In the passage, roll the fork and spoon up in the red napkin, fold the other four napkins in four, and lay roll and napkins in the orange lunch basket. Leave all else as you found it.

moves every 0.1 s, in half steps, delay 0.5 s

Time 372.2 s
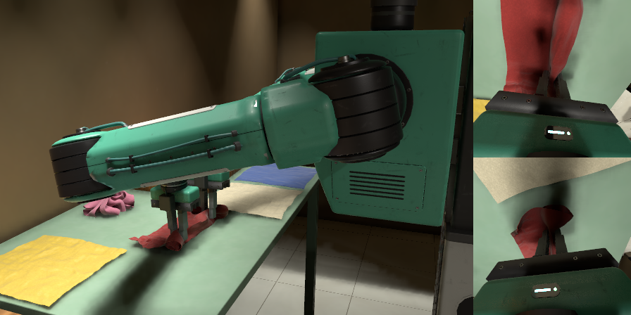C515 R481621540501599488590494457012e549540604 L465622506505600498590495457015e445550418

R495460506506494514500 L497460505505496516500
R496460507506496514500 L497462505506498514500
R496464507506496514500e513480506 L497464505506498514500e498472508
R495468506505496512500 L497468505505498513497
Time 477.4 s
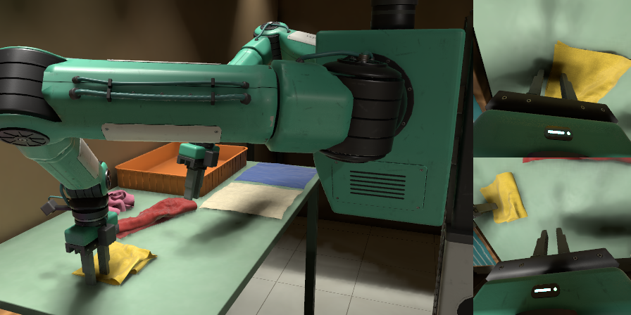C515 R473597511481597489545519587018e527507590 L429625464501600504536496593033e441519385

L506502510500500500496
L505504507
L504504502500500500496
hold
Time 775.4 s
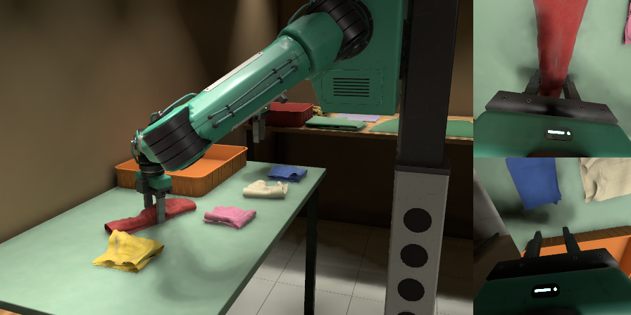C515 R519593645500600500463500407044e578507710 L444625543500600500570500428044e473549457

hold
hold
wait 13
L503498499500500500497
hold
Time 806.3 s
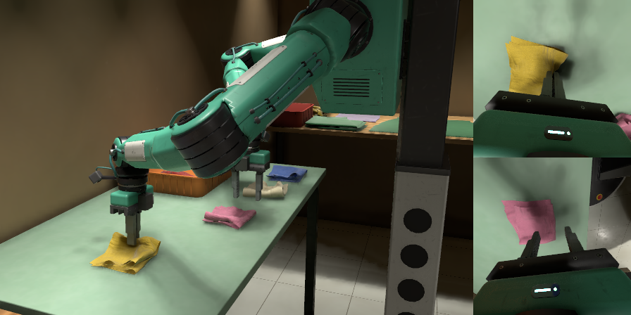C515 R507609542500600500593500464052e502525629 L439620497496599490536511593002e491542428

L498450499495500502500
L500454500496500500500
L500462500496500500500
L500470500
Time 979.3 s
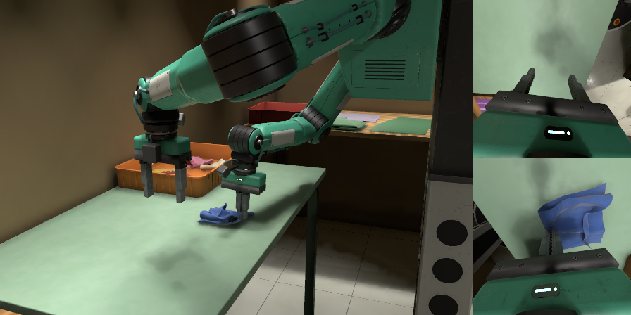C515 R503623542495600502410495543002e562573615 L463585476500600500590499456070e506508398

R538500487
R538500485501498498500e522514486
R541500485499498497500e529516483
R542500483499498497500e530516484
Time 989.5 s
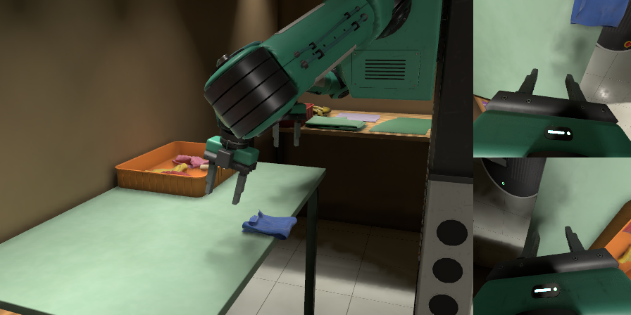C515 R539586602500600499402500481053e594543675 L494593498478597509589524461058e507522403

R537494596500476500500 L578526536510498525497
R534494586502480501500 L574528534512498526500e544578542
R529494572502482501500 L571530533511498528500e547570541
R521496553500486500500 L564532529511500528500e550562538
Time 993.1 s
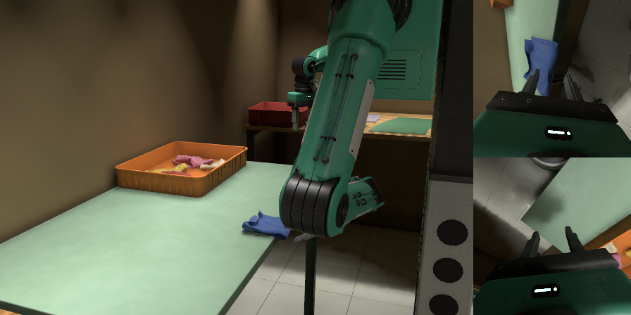C515 R558583649500600499417499445053e636499689 L533625526422554530551584480051e533571431

L504494496
L506496496500500500496
L506496496
L506498496500500500496
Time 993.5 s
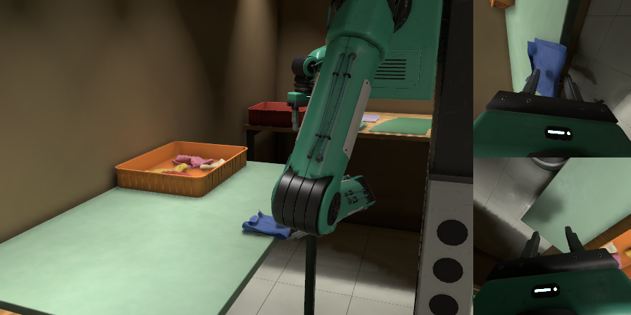C515 R558583649500600499417499445053e636499689 L529625527422555530551584480049e530570432

hold
L501500498502500501496
hold
L501500498500500500496
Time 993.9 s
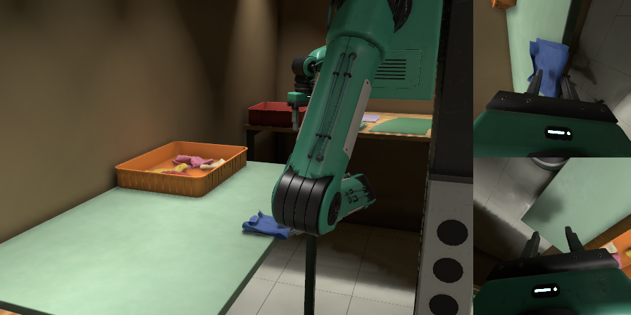C515 R558583649500600499417499445053e636499689 L529624527422554530551584480039e530570432

hold
L501498498500500500496
L504500497
L504502497500502500496
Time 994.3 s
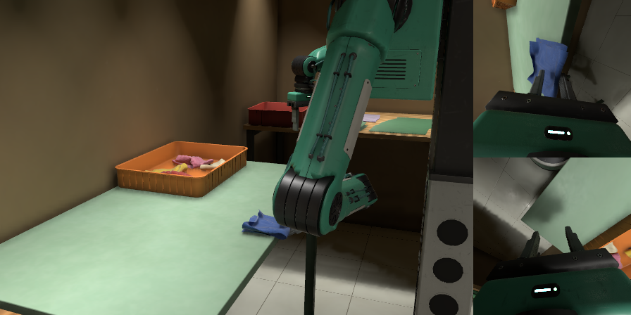C515 R558583649500600499417499445053e636499689 L530623527422554530550584480031e530570432

hold
L501500498500500500496
hold
L501498498500500500496
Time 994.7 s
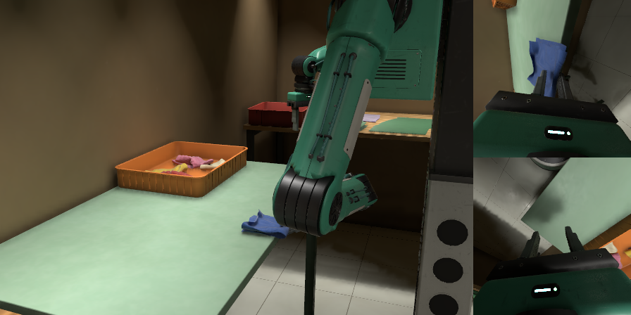C515 R558583649500600499417499445053e636499689 L530624527422554530551584480023e530570432

hold
L500498496500500500497
hold
L501500498500500500497
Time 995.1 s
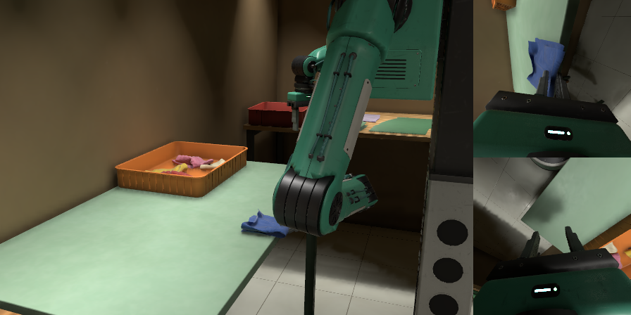C515 R558583649500600499417499445053e636499689 L530624527422554531550584480015e530570432

hold
hold
hold
hold
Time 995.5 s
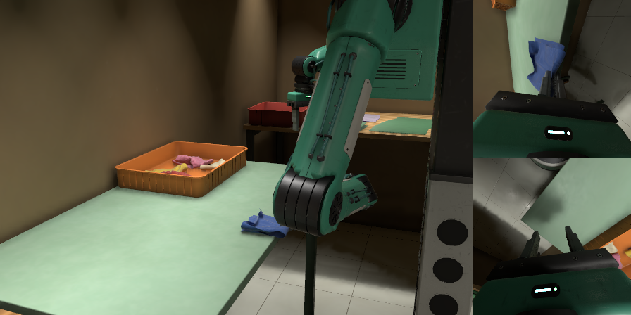C515 R558583649500600499417499445053e636499689 L530624527422554531551584480006e530570431

L498484499498500490505
L493468501494498481500
L487462503492498476500
L487462505492500476500e471488499
L485462504492500476500e467488504
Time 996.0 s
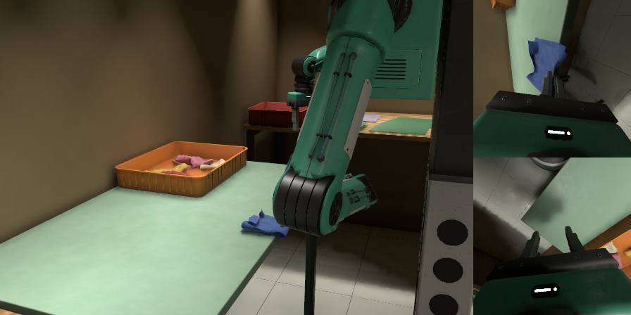C515 R558583649500600499417499445053e636499689 L530624527422554531551584480002e530570432

L485464504490500475500e471488506
L484464505490500475500e471488508
L483464507490500475500
L480466508490500475500
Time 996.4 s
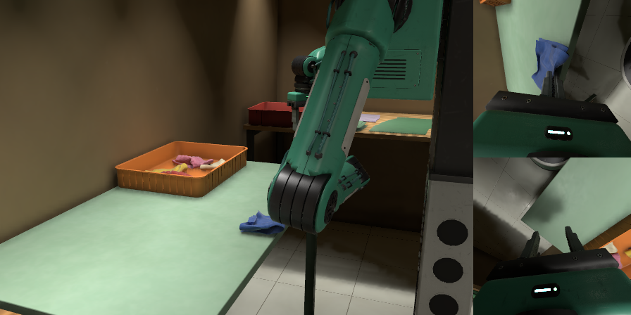C515 R558583649500600499417499445053e636499689 L528618528430566527562575476002e528569430

L480466508490502475500
L479466507490502475500
L480466508490502475500
L479464510487506476500
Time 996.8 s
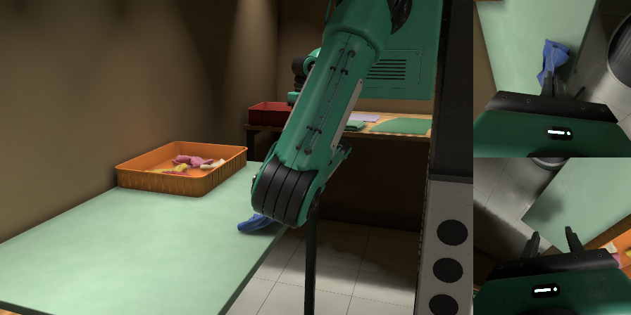C515 R558583649500600499417499445053e636499689 L525610529444580522574560471002e521566431

L478462514487508476500
L477462515487510476500
L478464514489512477500
L481468511490510479500
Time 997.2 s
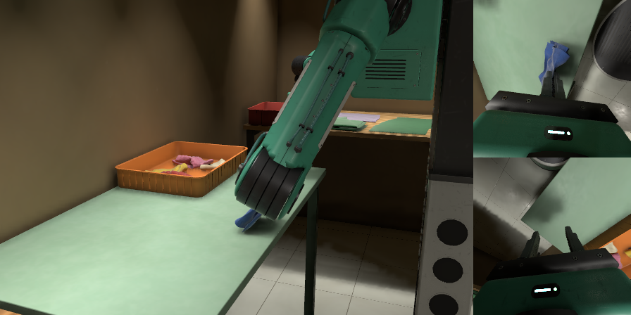C515 R558583649500600499417499445053e636499689 L520603531460590516584543466002e515564435

L488476507493508483500
L494486504
hold
L502498496500500500500
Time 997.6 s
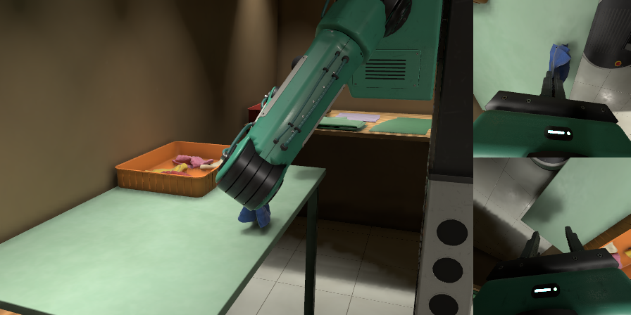C515 R558583649500600499417499445053e636499689 L515595535478597509587524457002e507561441

L502500496
hold
hold
hold
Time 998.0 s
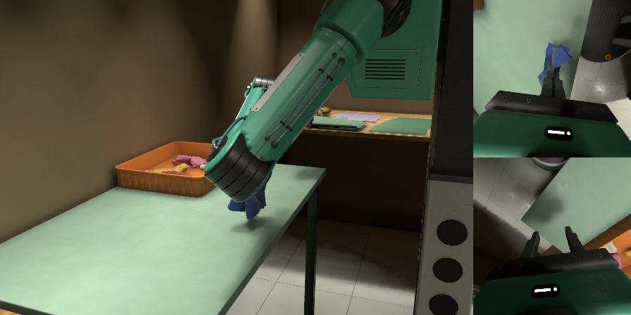C515 R558583649500600499417499445053e636499689 L512591537487599505587514452002e502559446

hold
hold
hold
hold
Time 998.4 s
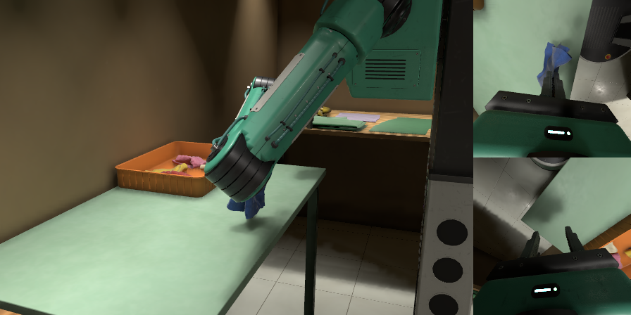C515 R558583649500600499417499445053e636499689 L512591537488599505587514452002e502559446

hold
hold
L491486513498508499500e477488520
L481474529497518496500e452470539
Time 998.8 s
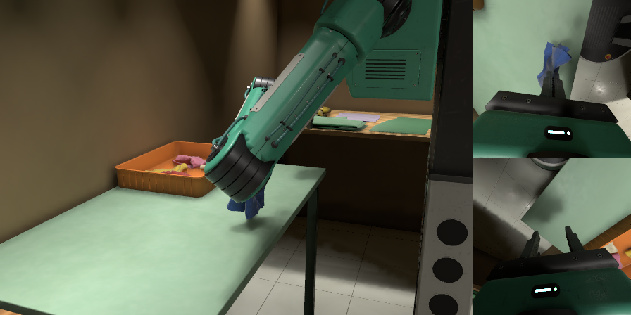C515 R558583649500600499417499445053e636499689 L512591536487599505587514452002e502559446

L473466540496524496500e431450549
L471464546494526495500e424436554
L467460548494528495500e423424556
L469460549496528494500e439434555
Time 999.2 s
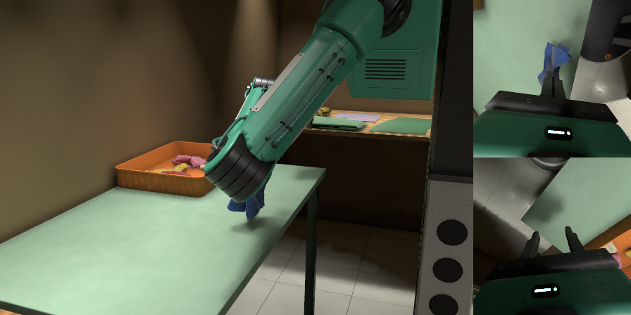C515 R558583649500600499417499445053e636499689 L512591537488599505586513451002e502559446

L468464551497528496500
L470472552497528496500
L472480553498526499500
L473486554500526500500
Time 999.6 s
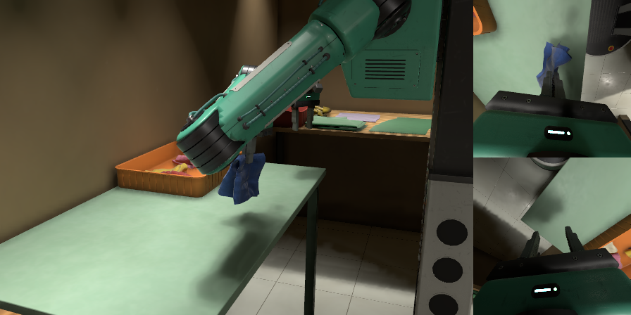C515 R558583649500600499417499445053e636499689 L506584546491600503576508436002e489550456

L475490555502524501500
L477492556502524501500
L478492558503522499500
L479492561504522500500
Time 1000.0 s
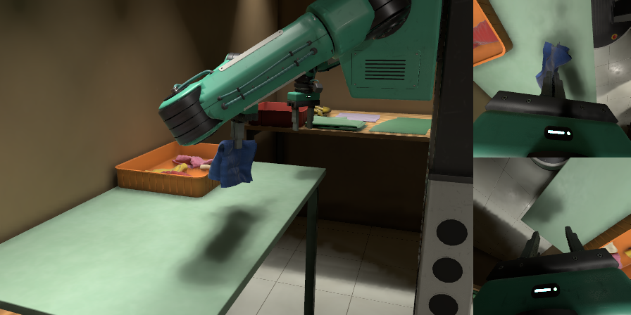C515 R558583649500600499417499445053e636499689 L500578556495600502563504423002e479539468

L481492562506522501500
L481494562506522501500
L482494563506522501500
L482494563506522501500
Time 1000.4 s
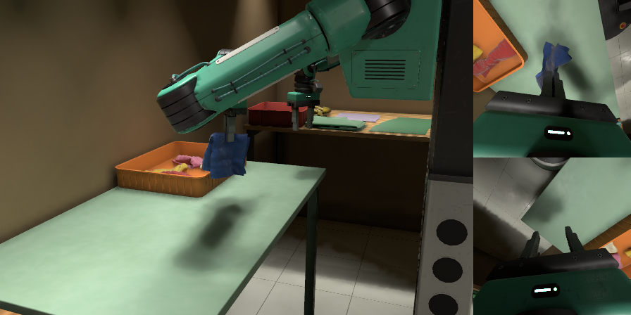C515 R558583649500600499417499445053e636499689 L494576571496600503546504411002e476535479

L482494564508522502500
L482496564508522502500
L482496564508522502500
L482496563509522500500
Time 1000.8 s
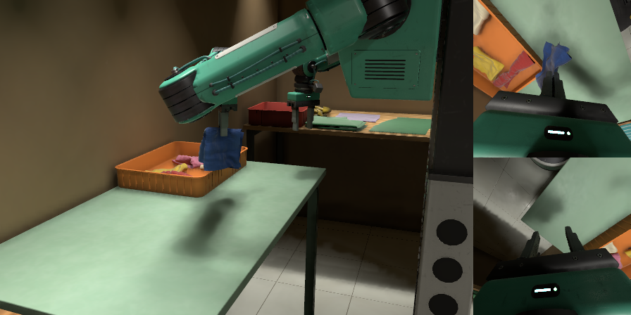C515 R558583649500600499417499445053e636499689 L489575585497600507531507405002e476532489

L481496562509522500500
L479496561508522502500
L477498565508522502500
L475500568509524500500
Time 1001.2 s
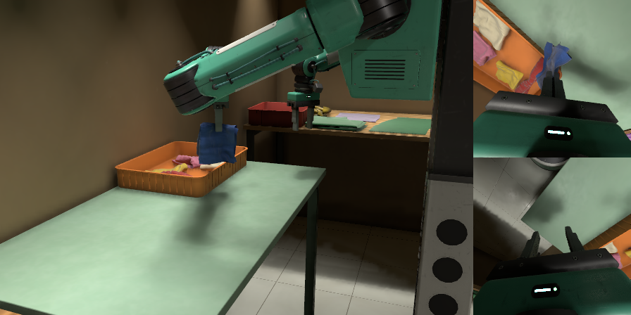C515 R558583649500600499417499445053e636499689 L485574598498599511517512402002e476529500

L474502567509524500500
L474504567511524501500
L474506565512522499500
L479508561512522499500
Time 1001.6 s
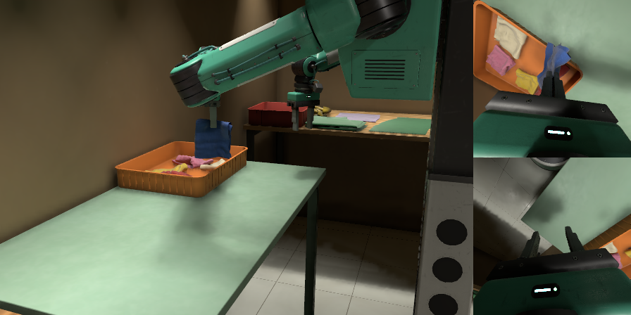C515 R558583649500600499417499445053e636499689 L480574614501598518498518402002e479527510

L489512550510518498500
L497518543510514498500
L503536535510510498500
L506554529510508498500
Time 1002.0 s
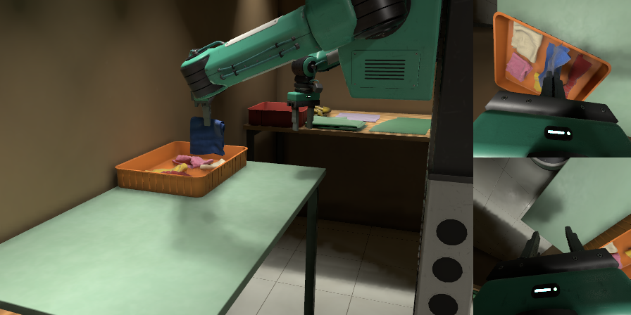C515 R558583649500600499417499445053e636499689 L474575629505597524481524405002e483524522

L505560521510506498500
L505556516508506497500
L505532507
L504508500502500501500
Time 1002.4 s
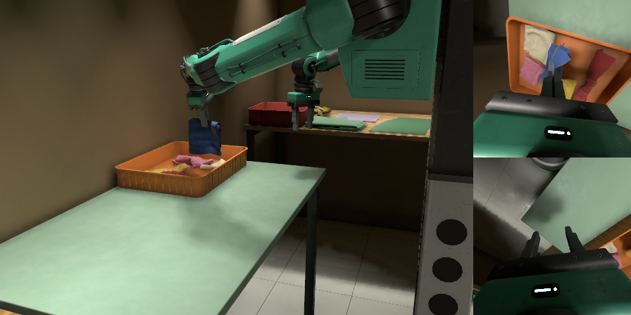C515 R558583649500600499417499445053e636499689 L472579641510595529470531410002e490522533

hold
hold
hold
hold
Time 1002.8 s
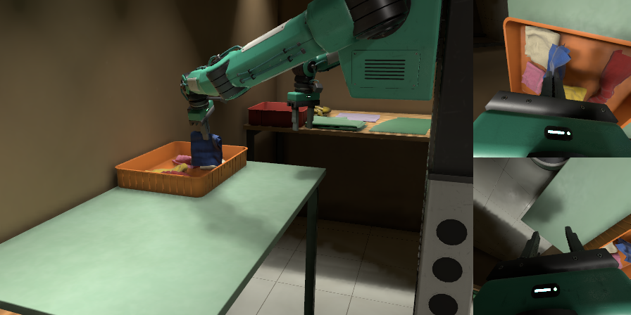C515 R558583649500600499417499445053e636499689 L473591645514593534466537413002e497526540

hold
hold
hold
L503494495
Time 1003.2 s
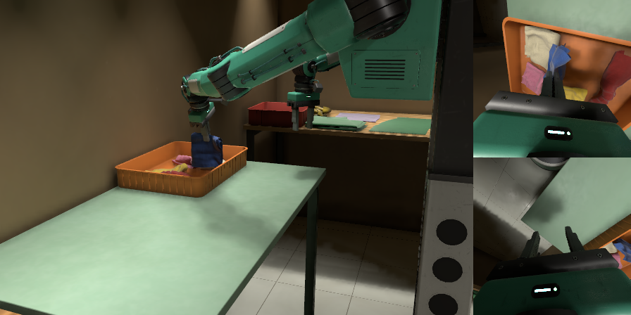C515 R558583649500600499417499445053e636499689 L473592646513593534466537413002e498527540

hold
hold
hold
L504502502508500497500
L504506506516500495500
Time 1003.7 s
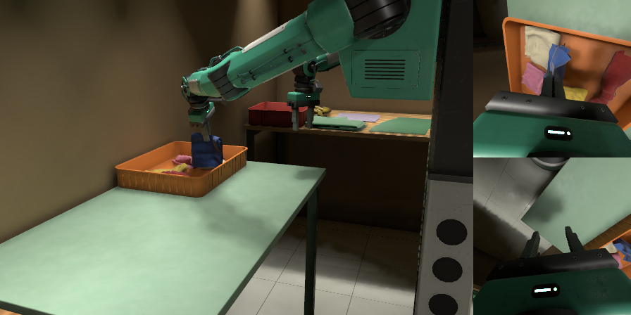C515 R558583649500600499417499445053e636499689 L473592646513593534466537413002e498527540

L503510508521500493500
L504512506522500491500
L504514506520500492500
L504516504517500493500
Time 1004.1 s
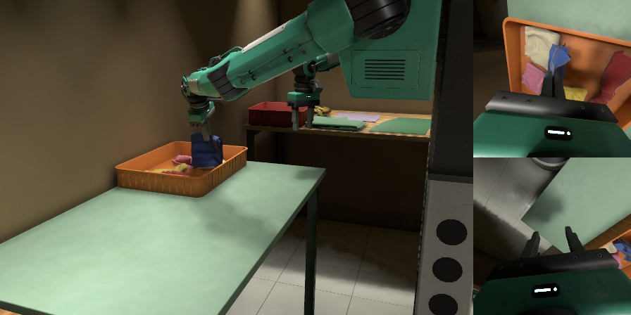C515 R558583649500600499417499445053e636499689 L473592646513593534466537413002e497527540

L502518496516500495500
L501520489513500495500
L497518487511500496500
L499514488508500497500
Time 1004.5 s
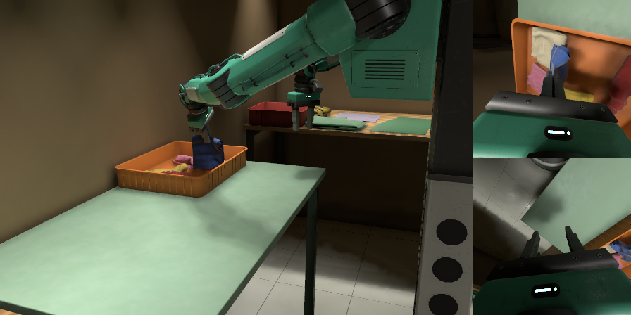C515 R558583649500600499417499445053e636499689 L474594648518587547469550419002e497532536

L500506491
hold
hold
L502498496
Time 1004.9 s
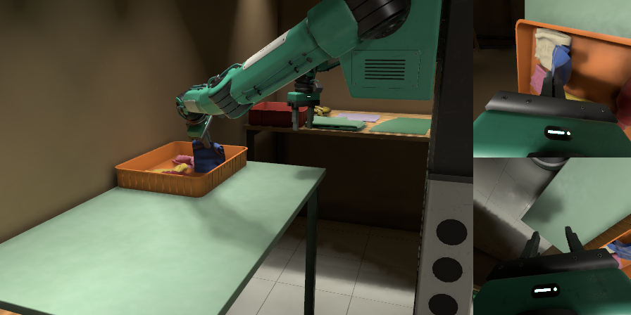C515 R558583649500600499417499445053e636499689 L474598648522581555471559425002e499538533

hold
hold
hold
hold
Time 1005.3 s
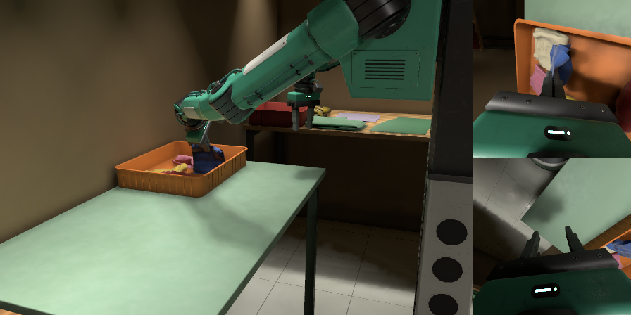C515 R558583649500600499417499445053e636499689 L473601647523578559472563428002e499540531

hold
hold
hold
hold
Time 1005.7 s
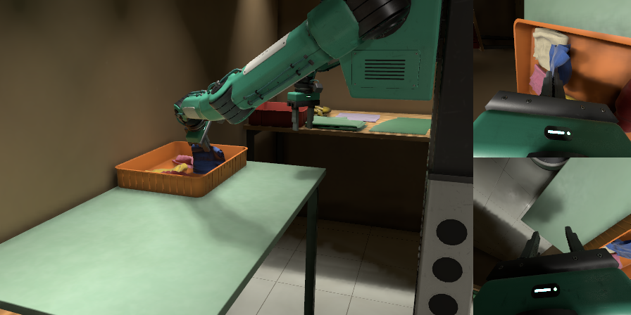C515 R558583649500600499417499445053e636499689 L473601647523578559472563427002e499540531

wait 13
L498498490
L495500482e490498488
L493502474e488500483
L492502471e491504482
L493504470499500502500e491510482
L494504472
L493504474497500501500
L492504476
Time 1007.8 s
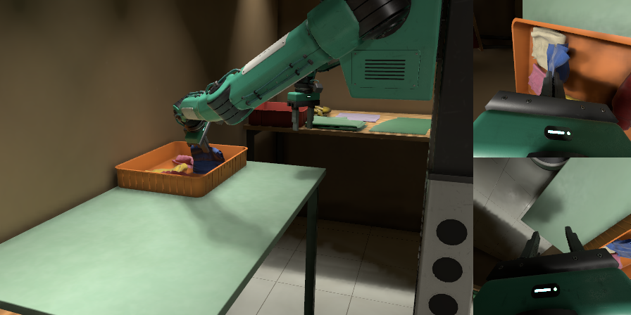C515 R558583649500600499417499445053e636499689 L472601645523578559472563427002e498540530

L492510476
L493514474497500501500
L495516475
L494516477497500501500
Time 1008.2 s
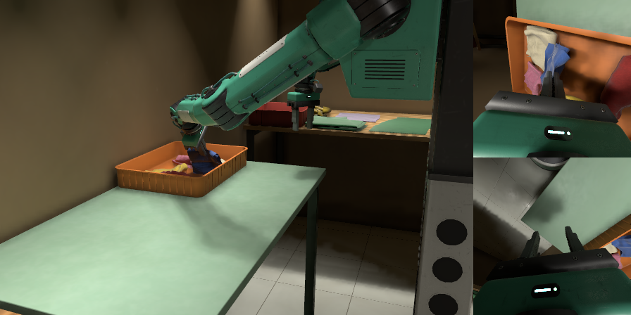C515 R558583649500600499417499445053e636499689 L470603639522578558471562427002e495542524

L496514480
L496510485499500502500
hold
L500500496
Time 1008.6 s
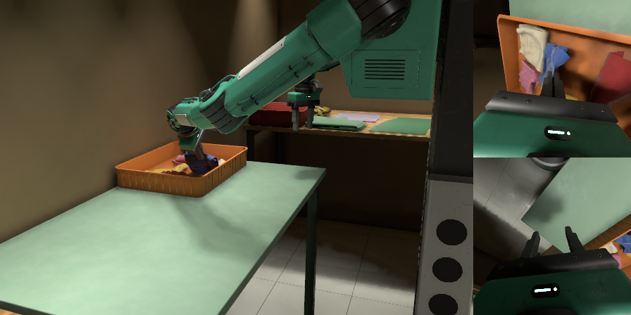C515 R558583649500600499417499445053e636499689 L468606634522580556471560426002e494544520

hold
hold
hold
L502498496
